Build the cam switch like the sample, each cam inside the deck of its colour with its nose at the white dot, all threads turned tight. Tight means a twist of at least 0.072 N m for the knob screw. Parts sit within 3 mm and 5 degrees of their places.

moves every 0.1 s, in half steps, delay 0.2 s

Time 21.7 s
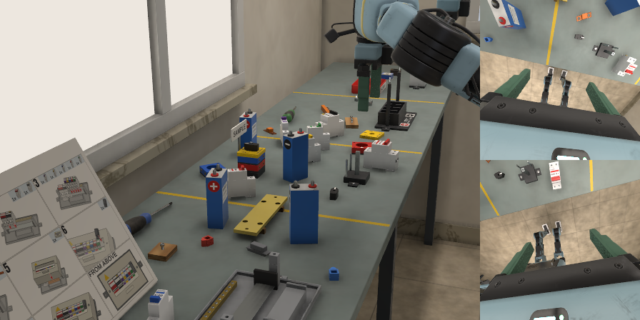C518 R622564644500600500538500593110e674538693 L569580590501600500537500593110e577538514

hold
R502492499e473524508 L502492499e490518502
R502476499501500502500e454534509 L502476499e476540510
R500466500e469506505 L500464500501500502500e475542518
R498466501e493476499 L498466501e483532521
R500476500e501474497 L500478500500500500500e489530520
R498496501499500498500 L500500500e490534517
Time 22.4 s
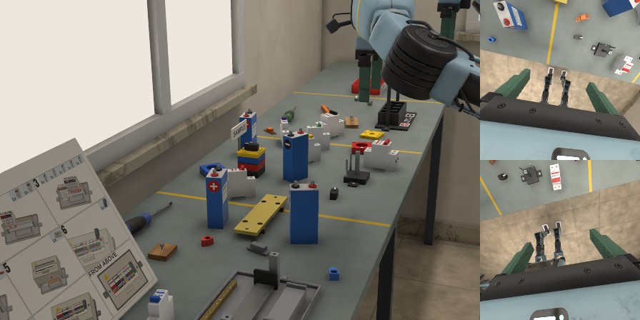C518 R622559644499600500538500593110e669541694 L569574590500600501538500593110e573544516

L498506501499500498500
L498502501
hold
hold
R489516514500510500470e512498503 L498506470498498501500e498490466
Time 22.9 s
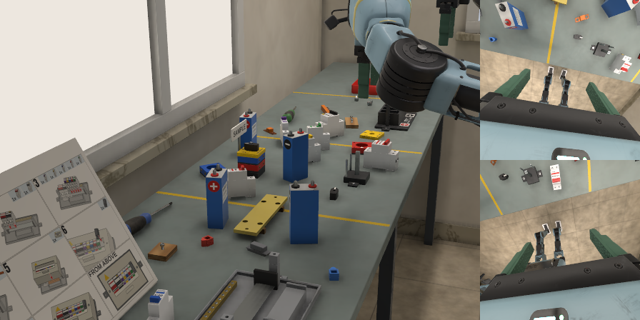C518 R622557644500600500538500593110e669538694 L568573590501600500537499593110e571549519

R476536530500522500500e519506509 L493516440e498480426
R468550542500530500500e521510513 L491520414500498500500e505474397
R464556548500536500500e521512513 L492522403500496500500e512472388
R462560552500538500500e512518512 L492524397e516484388
R462560552500536500500e505526511 L493528398499496498500e514506393
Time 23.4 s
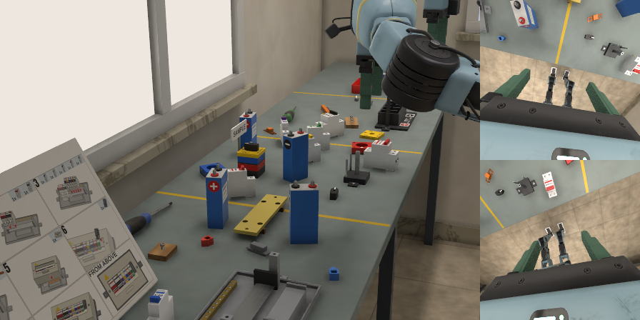C518 R617566651500600500553500585080e672539695 L567576576500600500536500593110e571546506

R459560551501536502500e500526511 L491526399e518522401
R459562551501538502500 L490526397499496498500e522530401
R461560550500536500500 L493526398500496500500e528532405
R462560552500536500500 L493526398500496500500e534532409
R462560552501538502500 L491526399e540532412
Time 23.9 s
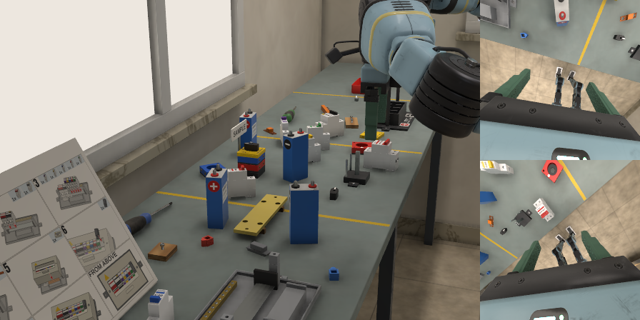C518 R606582665500600500579500561080e673545698 L565584549500600500532500595110e576548477

R462562552501538502500 L490526397499496498500e546530416
R463560549500536500500 L491526399
R461558550500536500500 L492524397498496501500
R461562550500536500500 L492526397498496501500
R461562550501536502500 L492524403
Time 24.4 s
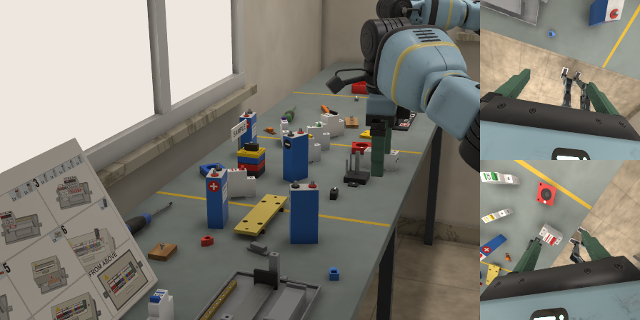C518 R596599679501600499595500531080e670552699 L562591521501600500530499596110e587556454

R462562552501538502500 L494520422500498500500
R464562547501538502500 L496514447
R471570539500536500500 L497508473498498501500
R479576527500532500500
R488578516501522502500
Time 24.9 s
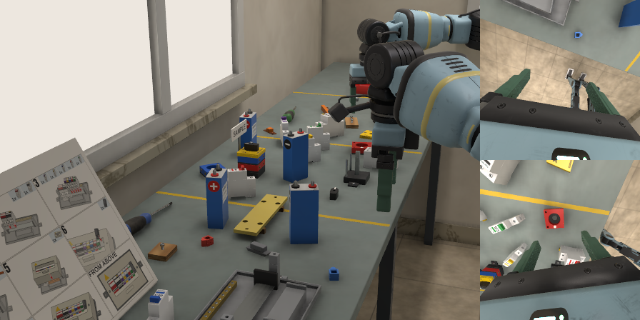C518 R586616692500600500600500496080e664559698 L560596501500600500527499596110e601564439

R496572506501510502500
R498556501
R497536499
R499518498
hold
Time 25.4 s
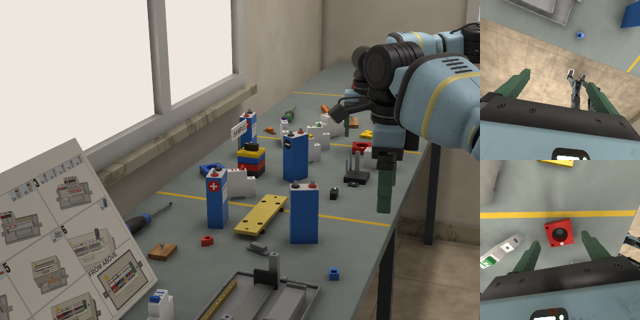C518 R584634695500600500599500483080e661567697 L560596500500600500527500596110e601564439

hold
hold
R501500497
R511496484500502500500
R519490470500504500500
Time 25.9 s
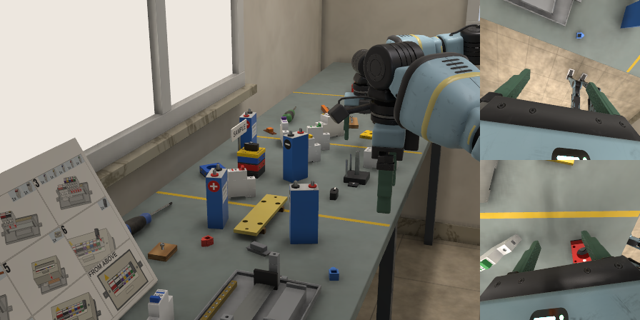C518 R584636695500600500599500483080e661568697 L560596500500600500527500596110e601564439

R528494455500504500500
R530504450500506500500
R525512458
R517512473499502498500
R509508485
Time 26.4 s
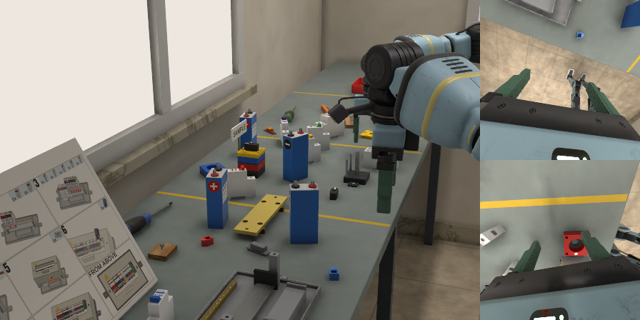C518 R590635686499600500598501480080e665568699 L560596500500600500527500596110e601564439

hold
R500500500500500500500
hold
R501498497500502500500
R509492485500512500500
R517488475500520500500
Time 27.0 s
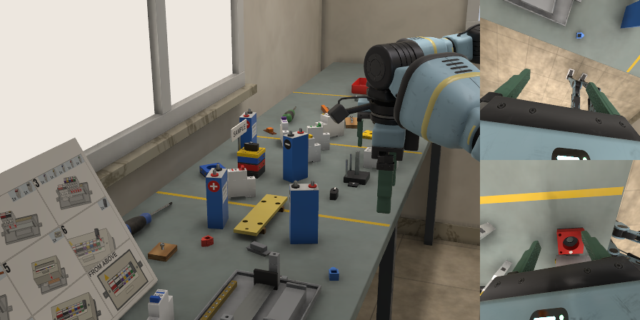C518 R592636682500600500598500479080e666568700 L560596500500600500527500596110e601564439

R517496475500522500500
R515508478500518500500
R508510488500510500500
hold
R500500500
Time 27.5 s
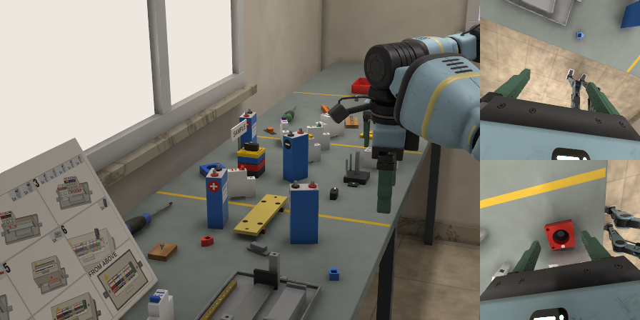C518 R595636677500600500593500464080e667568700 L560596500500600500527500596110e601564439

Re497494499
hold
hold
hold
R500504500
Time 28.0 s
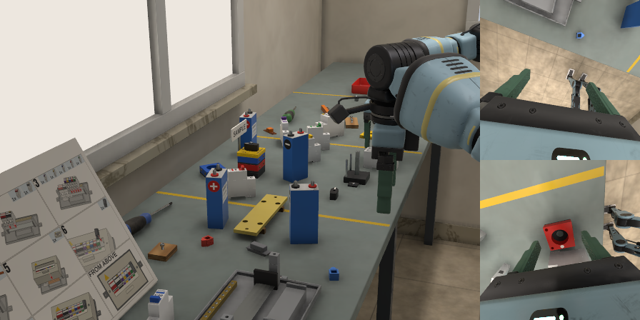C518 R595636677500600500593500463080e667567701 L560596500500600500527500596110e601564439

R500508500
R498512501
R497512499
R500512500
R500510500
R500510500
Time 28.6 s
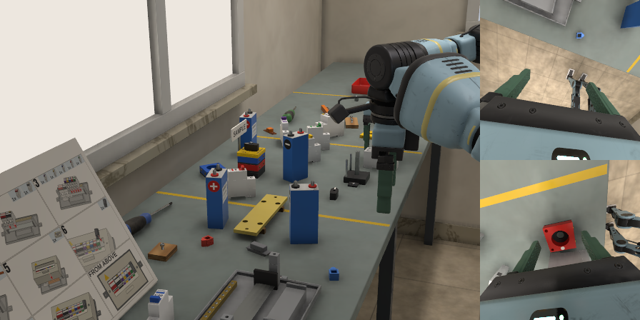C518 R595638676500600500593500463080e667568700 L560596500500600500527500596110e601564439

R500510500
R500512500
R500510500
R500508500
hold
